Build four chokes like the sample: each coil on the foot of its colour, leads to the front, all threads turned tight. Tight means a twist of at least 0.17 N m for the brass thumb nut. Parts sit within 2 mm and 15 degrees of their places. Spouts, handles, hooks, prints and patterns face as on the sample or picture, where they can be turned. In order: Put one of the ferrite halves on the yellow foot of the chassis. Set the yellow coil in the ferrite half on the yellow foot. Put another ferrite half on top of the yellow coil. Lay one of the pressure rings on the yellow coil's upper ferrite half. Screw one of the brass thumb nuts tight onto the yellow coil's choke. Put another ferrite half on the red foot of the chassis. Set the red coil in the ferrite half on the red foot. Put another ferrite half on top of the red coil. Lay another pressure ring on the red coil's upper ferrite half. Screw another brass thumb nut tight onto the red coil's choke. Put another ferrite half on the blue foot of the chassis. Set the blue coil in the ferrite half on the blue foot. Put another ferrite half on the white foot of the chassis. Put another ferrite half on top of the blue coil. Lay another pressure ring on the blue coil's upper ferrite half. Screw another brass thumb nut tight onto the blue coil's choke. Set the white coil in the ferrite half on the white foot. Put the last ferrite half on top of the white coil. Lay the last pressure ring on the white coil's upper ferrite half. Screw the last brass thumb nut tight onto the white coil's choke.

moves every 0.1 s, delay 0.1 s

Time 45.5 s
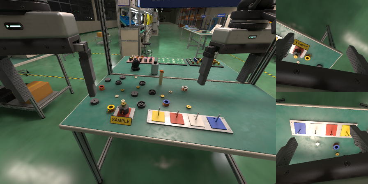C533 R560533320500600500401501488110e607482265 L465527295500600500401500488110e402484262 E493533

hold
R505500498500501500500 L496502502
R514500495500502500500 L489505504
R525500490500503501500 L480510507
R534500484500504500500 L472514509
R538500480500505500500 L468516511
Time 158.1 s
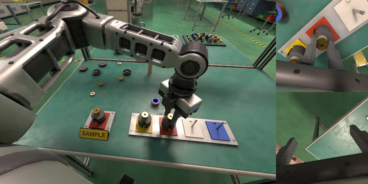C544 R619529236500600500419500558110e614507172 L531581305500600500543500410023e463516329 E524545

L500502500500532500500
hold
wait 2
L500500500500500500500
hold
hold
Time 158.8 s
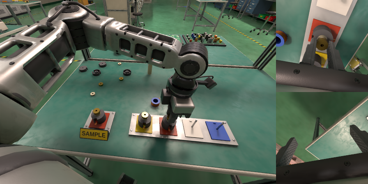C544 R619529236500600500419500558110e614507172 L530581305500600500496500400023e463516329 E524545

hold
L500500500500500500510
L500500500500500500509
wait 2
L500500500500498500500
L500500500500481500500
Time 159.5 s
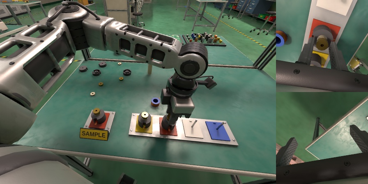C544 R619529236500600500419500558110e614507172 L530581305500600500496500400032e463516329 E524545

L500501500500460500500
L501501500500448500500e502496499
L501500500500445500500
L500499501500445500500
L500500501500445500500e501495499
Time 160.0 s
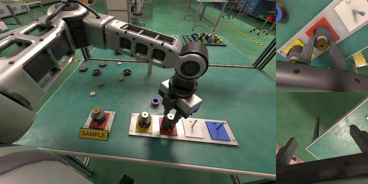C544 R619529236500600500419500558110e614507172 L531581305500600500561500421032e463515329 E524545

L500501500500445500500
L500500499500445500500
L500500500500445500500e501494499
L500500501500445500500
L500500500500445500500
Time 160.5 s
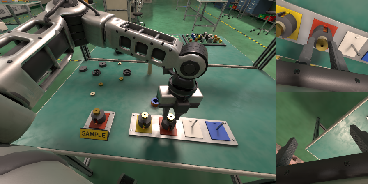C544 R619529236500600500419500558110e614507172 L531581305500600500599500511032e463513329 E524545

L500500500500445500500e502494498
L500500500500445500500
L500500500500445500500
L500500500500445500500e500494499
L500500500500445500500
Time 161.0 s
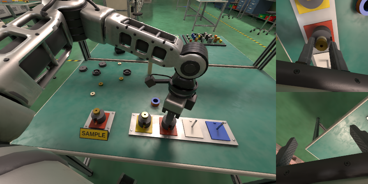C544 R619529236500600500419500558110e614507172 L531581306500600500552500586032e464510328 E524545

L500500500500445500500e502492498
L500500500500445500500
L500500500500445500500
L500500500500445500500e502492497
L500500500500445500500
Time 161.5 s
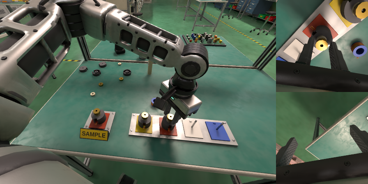C544 R619529236500600500419500558110e614507172 L531581306500600500445500584032e464507327 E524545

L500499500500445500500
L500500500500445499500e501491497
L500500500500445499500
L500500500500445500500
L500500499500445500500e503490496
